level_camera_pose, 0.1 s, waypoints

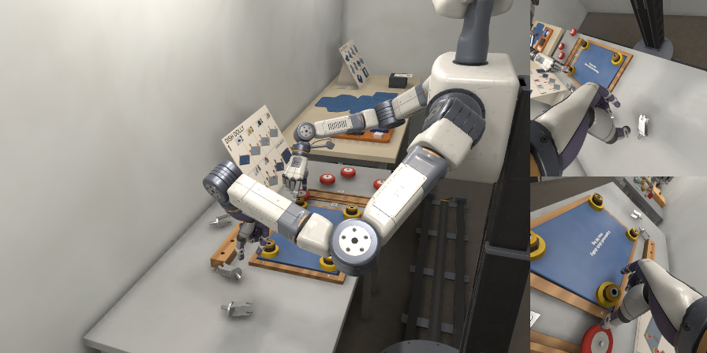R 91 776 1424, 0 100 0, -38 0 -92, 71, tips 16 -12 123, 15 105 124, 6 44 74, -10 40 66, -21 39 60. L -63 663 929, -19 97 -16, -70 -25 -67, 28, tips 15 -17 124, 15 -76 125, 6 -44 74, -10 -40 66, -21 -39 59. Base. Camera 847, -2 44 90, 100 4 0
R523694606500600500462500408071t500500500i500500500m500500500r500500500l500500500 L484666482481597484430475433028t500500500i500500500m500500500r500500500l500500500 B500500500

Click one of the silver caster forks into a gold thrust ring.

R525692609505600494441498419047t499517502i500482502 L482671490477596484450474417011t500488500i500512500
